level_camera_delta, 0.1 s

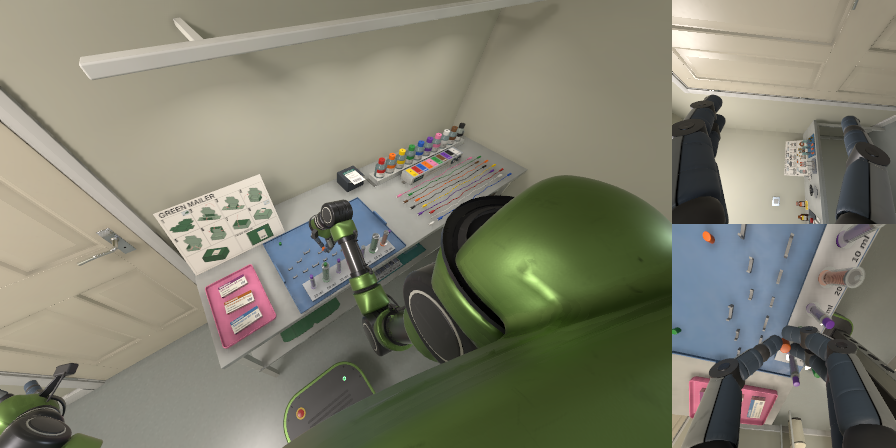R -45 736 473, 6 100 -4, 85 -7 -52, 2, tips 0 -10 145, 12 6 144, -12 12 146. L -642 511 24, -92 0 39, 0 100 0, 126, tips 0 75 145, 12 -74 147, -12 -74 147. Base. Head -33 52. Camera 899, 0 78 62, 100 0 0

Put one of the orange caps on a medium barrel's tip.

R570501502500500499498t500505498i500500500m500491496 L500500500500500500500 B500500500
